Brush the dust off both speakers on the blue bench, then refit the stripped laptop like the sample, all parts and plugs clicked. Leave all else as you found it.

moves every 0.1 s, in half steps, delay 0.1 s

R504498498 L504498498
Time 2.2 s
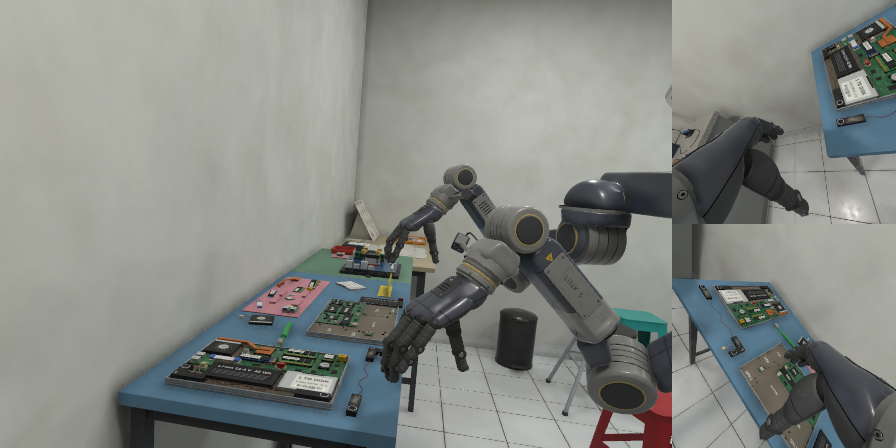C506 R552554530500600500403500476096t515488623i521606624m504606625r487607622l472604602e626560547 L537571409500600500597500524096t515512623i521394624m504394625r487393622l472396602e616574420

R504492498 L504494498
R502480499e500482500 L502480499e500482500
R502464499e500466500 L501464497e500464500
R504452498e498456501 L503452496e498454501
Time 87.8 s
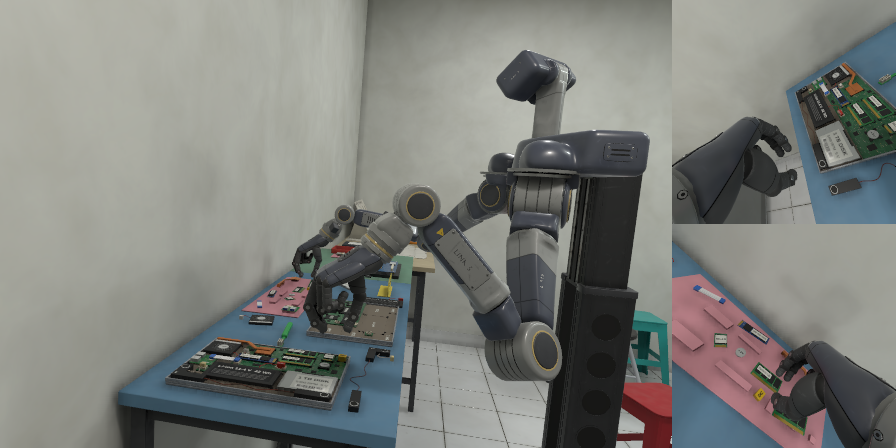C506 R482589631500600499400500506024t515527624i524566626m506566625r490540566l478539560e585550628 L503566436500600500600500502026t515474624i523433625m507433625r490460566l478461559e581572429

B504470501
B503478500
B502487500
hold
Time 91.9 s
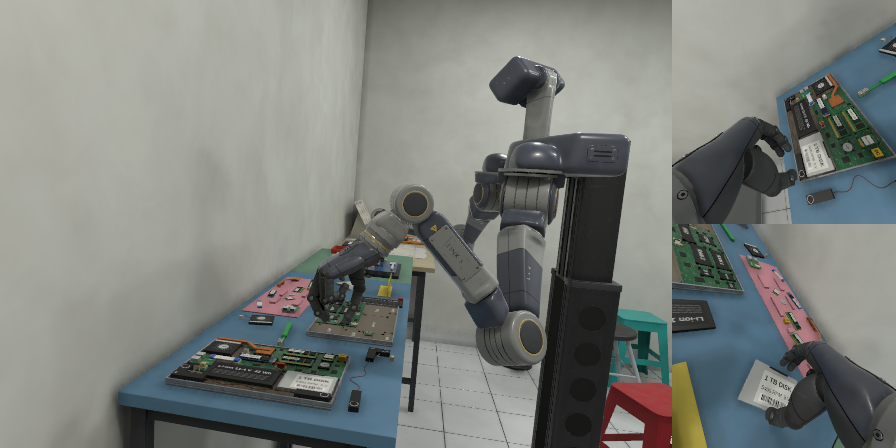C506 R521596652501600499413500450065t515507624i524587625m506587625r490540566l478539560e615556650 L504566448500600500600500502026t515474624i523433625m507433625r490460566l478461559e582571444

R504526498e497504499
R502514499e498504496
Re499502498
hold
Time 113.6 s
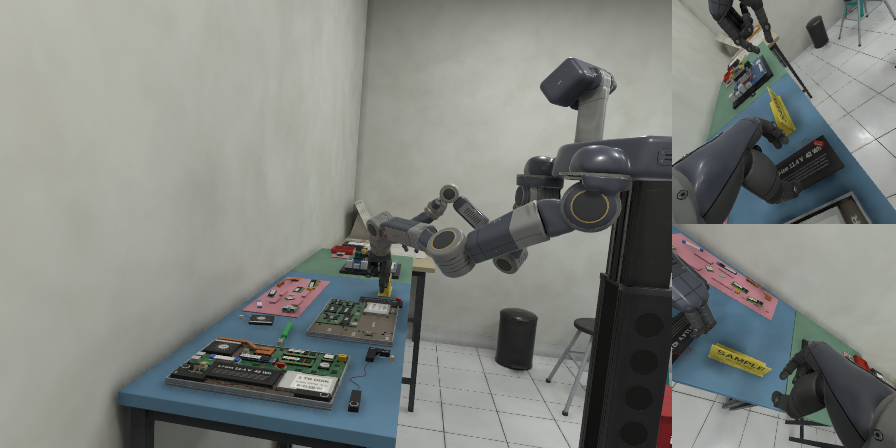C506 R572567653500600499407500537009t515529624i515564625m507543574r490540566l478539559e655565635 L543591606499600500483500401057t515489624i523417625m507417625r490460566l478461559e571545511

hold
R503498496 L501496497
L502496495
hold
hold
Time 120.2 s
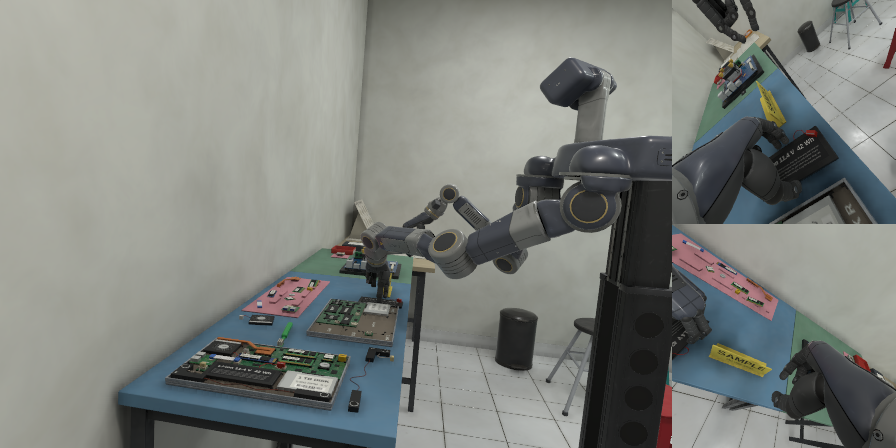C506 R572567652500600499407500537009t515529624i515564625m507543574r490540566l478539559e655565635 L543600604501600500477500403057t515490624i524417625m506417625r490460566l479461559e572546513

L503502496
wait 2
L501498497t500494500
L501496497
hold
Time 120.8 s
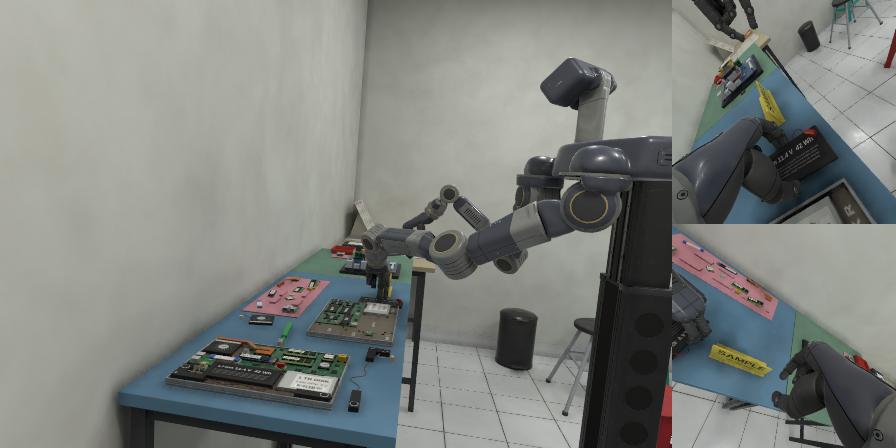C506 R573567652500600499407500537009t515529624i515564625m507543574r490540566l478539559e655565635 L543600604501600500477500403057t515489624i524417625m506417625r490460566l479461559e573547513

Lt500494499i500505500m500504499
Lt500494500m500505499r500500498l500500499
Lt500494499l500500498
L503498496t500493500i499504500m500504500
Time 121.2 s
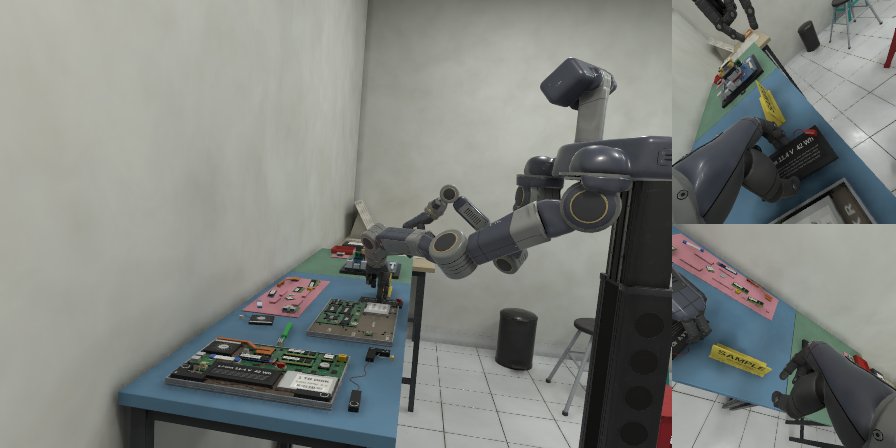C506 R573567652500600499407500537009t515529624i515564625m507543574r490540566l478539559e655565635 L543600604501600500477500403048t515483624i524420625m506420625r490460565l479461559e573546513

Lt501493499i499505500m500504500r500499498
Lt501492500m500505500l500499499
Lt501491499i500504500r500499498l500499498
L503498496t501490499i500505500m500506499
L503486496t501489498i500505499m500507499r499500498
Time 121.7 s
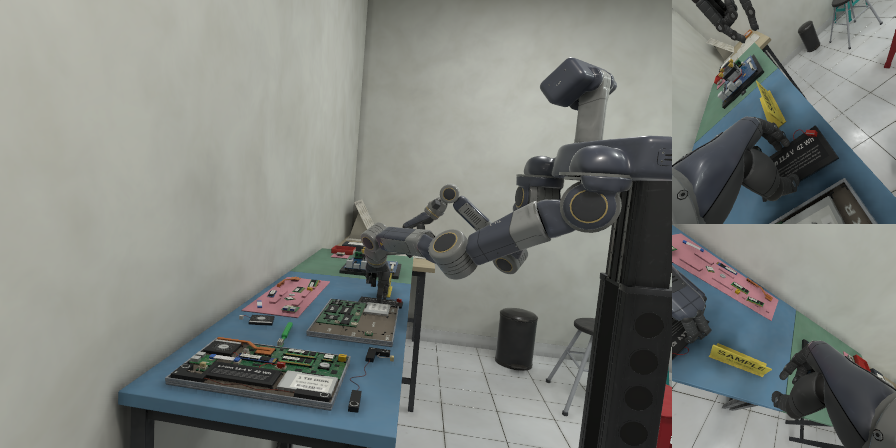C506 R572567652500600499407500537009t515529624i515564625m507543574r490540566l478539559e655565635 L543600604501600500477500403045t515481624i523422625m506420625r490459562l479460556e572547513

L501470497t501488498i500506499
L502456499t501486497m500508498l500500499
L504454498t501485497i499507499
L501468497
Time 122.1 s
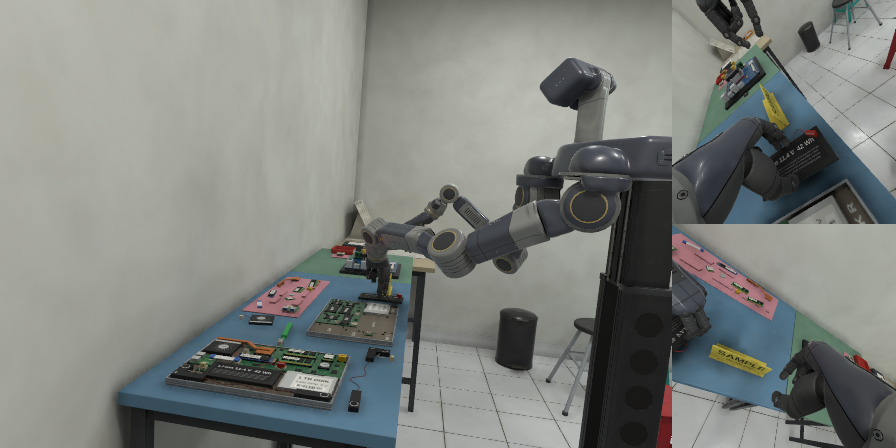C506 R572567652500600499407500537009t515529624i515564625m507543574r490540566l478539559e655565635 L543595604501600500477500403045t514481624i524423625m506420626r490459561l478460555e571545512

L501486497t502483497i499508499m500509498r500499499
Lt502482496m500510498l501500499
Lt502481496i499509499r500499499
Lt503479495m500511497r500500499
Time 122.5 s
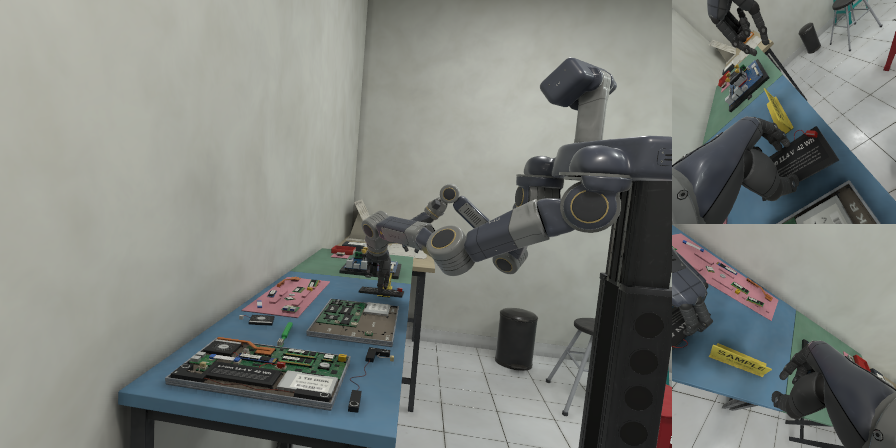C506 R572567652500600499407500537009t515529624i515564625m507543574r490540566l478539559e655565635 L543591604501600500477500403045t514481624i524423625m506420625r490459560l479460554e571544512

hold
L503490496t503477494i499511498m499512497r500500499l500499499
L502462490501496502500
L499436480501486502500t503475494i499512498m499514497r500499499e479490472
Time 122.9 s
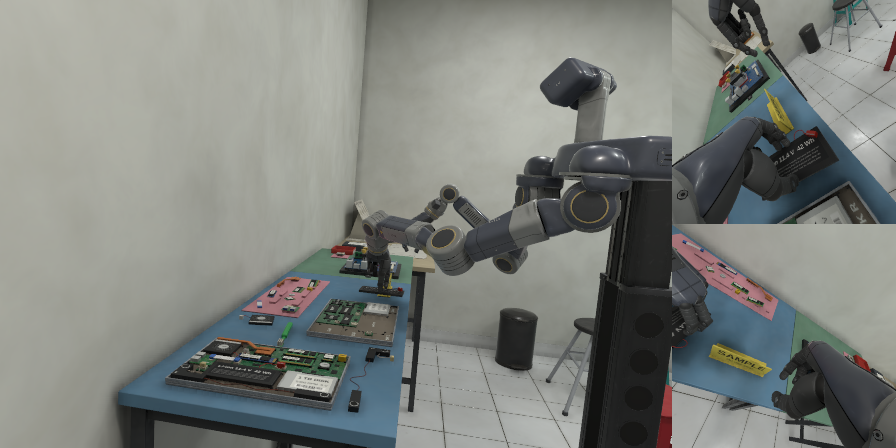C506 R572567652500600499407500537009t515529624i515564625m507543574r490540566l478539559e655565635 L543590604501600500477500403045t514481624i524423626m506420626r490459559l478459553e571544512

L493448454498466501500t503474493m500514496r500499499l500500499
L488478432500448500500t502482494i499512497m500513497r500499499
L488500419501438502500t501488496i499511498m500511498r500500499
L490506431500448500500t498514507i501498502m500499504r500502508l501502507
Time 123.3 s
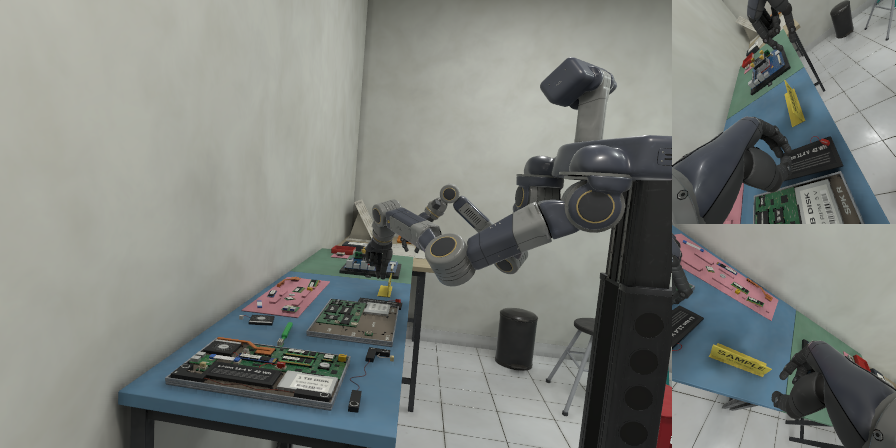C506 R572567652500600499407500537009t515529624i515564625m507543574r490540566l478539559e655565635 L540581590499600500513500401000t517451616i522441622m506440621r490458558l478459552e568551494

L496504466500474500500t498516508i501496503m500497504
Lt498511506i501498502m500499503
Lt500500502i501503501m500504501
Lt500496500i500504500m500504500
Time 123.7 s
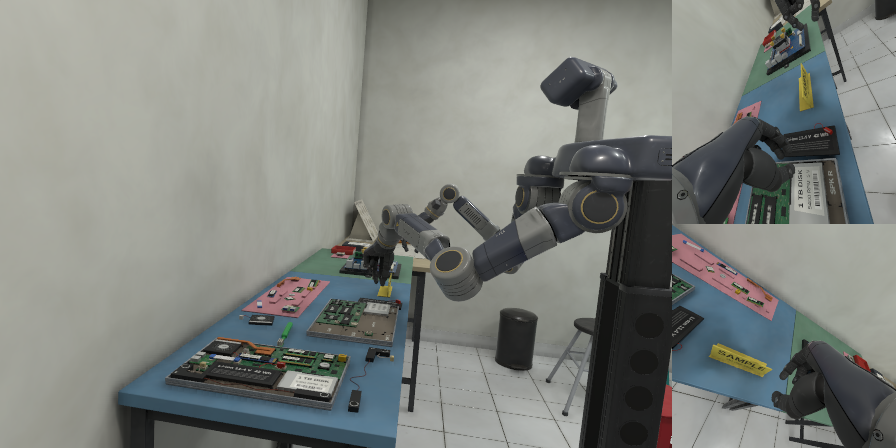C506 R573567652500600499407500537009t515529624i515564625m507543574r490540566l478539559e655565635 L539582586499600500525500403012t515465624i523437625m506438625r490460566l479461559e568553490

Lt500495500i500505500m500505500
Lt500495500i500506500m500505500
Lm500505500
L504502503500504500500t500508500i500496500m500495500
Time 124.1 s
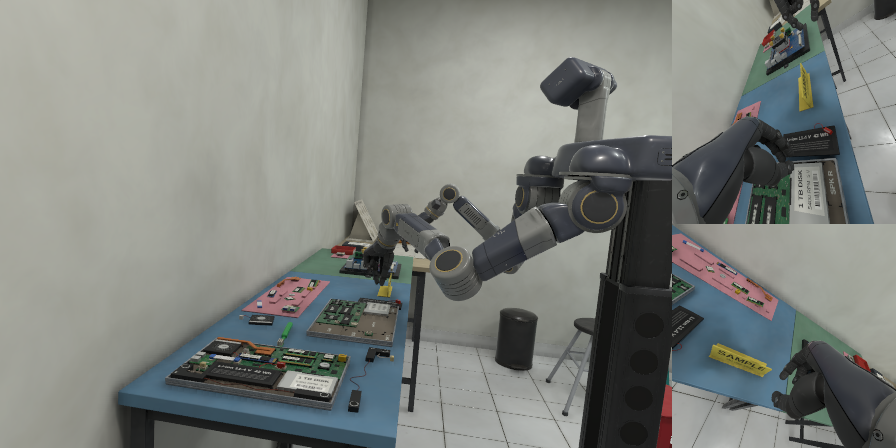C506 R572566652500600499407500537009t515529624i515564625m507543574r490540566l478539559e655565635 L539582586499600500525500403000t515459624i524444626m506445625r490460566l479461559e568553490

L506512521500524500500t500518500i500486500m500485500
L508524543500544500500t500525500i500478500m500477500
L511532553501554497500t500521500i500480500m500480500
L510534551501554497500
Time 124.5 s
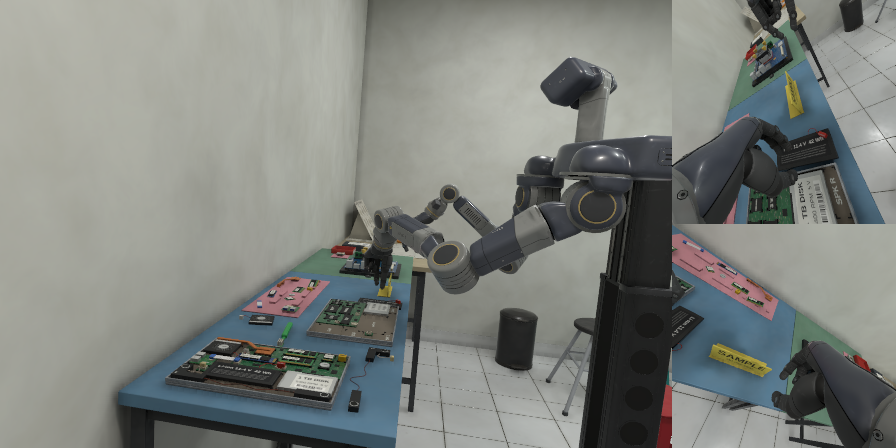C506 R572566652500600499407500537009t515529624i515564625m507543574r490540566l478539559e655565635 L540586593499600499502499400037t515479625i524427626m506427626r490460566l479461559e568551496

L508524534502538499500
L505512515503518501500
L503506501501506502500
hold
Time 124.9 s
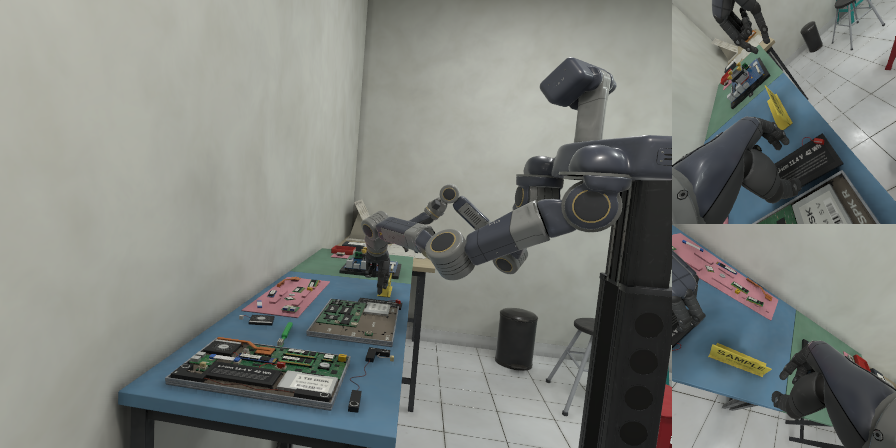C506 R573567652500600499407500537009t515529624i515564625m507543574r490540566l478539559e655565635 L542591600500600500478500402053t515487625i524419626m506419625r490460566l479461559e569546507

hold
L501500497500500500500
hold
hold
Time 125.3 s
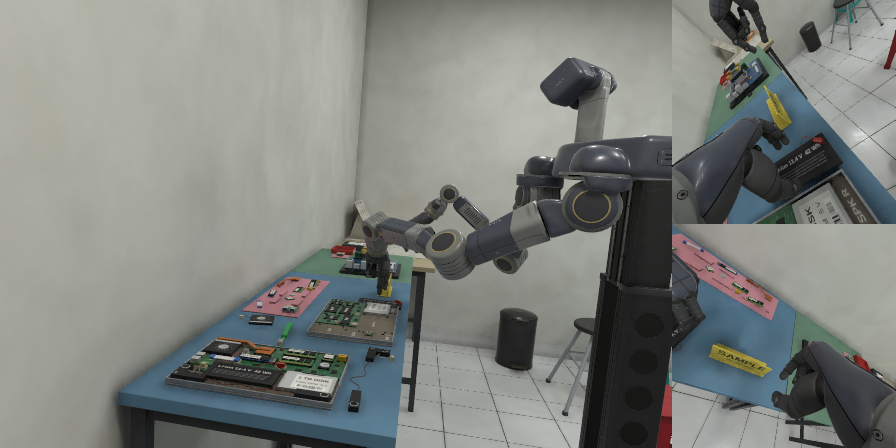C506 R572567652500600499407500537009t515529624i515564625m507543574r490540566l478539559e655565635 L541591600500600500478500402053t515487625i524419626m506419625r490460566l479461559e569546508

L502516499
L500534500
L502536499501502502500
L502530499
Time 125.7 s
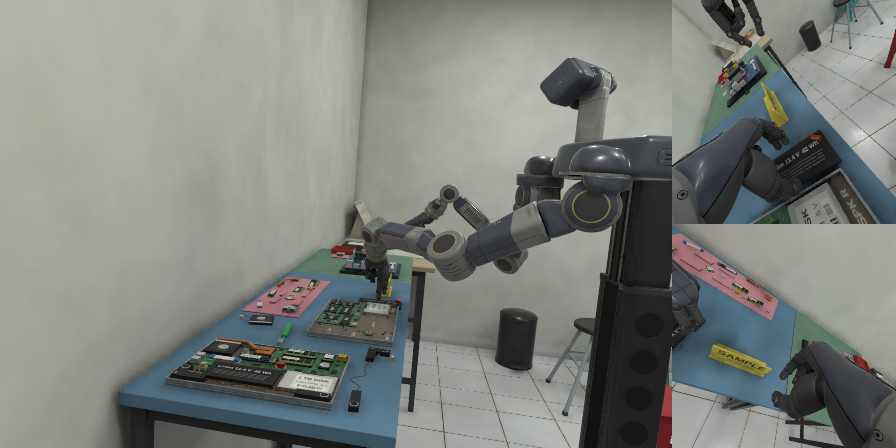C506 R573567652500600499407500537009t515529624i515564625m507543574r490540566l478539559e655565635 L541596600500600500478500403053t515487625i524419626m506419625r490460566l479461559e570547509

L502520499
L504508498
hold
hold
